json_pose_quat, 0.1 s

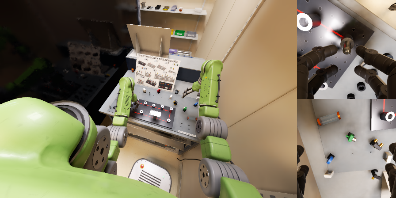R 631 -101 203, 0 0 -100, 0 100 0, 126, tips 18 -74 147, 18 74 147, -18 74 147, -18 -74 147. L 463 324 82, 0 -1 -100, -57 82 0, 27, tips 18 21 146, 18 -22 146, -18 -21 146, -18 21 146. Base. Camera 103 30 763, 56 23 -80, 39 -92 0
{"right": {"position": [0.631, -0.101, 0.203], "rotation": [0.001, 0.000, -1.000, 0.000], "gripper": 0.126, "thumb": [0.018, -0.074, 0.147], "index": [0.018, 0.074, 0.147], "middle": [-0.018, 0.074, 0.147], "ring": [-0.018, -0.074, 0.147]}, "left": {"position": [0.463, 0.324, 0.082], "rotation": [0.002, 0.301, -0.954, 0.003], "gripper": 0.027, "thumb": [0.018, 0.021, 0.146], "index": [0.018, -0.022, 0.146], "middle": [-0.018, -0.021, 0.146], "ring": [-0.018, 0.021, 0.146]}, "base": [0.000, 0.000, 0.000]}

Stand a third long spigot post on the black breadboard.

{"right": {"rotation": [0.000, 0.000, -1.000, 0.000]}, "left": {"position": [0.463, 0.326, 0.102], "index": [0.018, -0.021, 0.146]}}
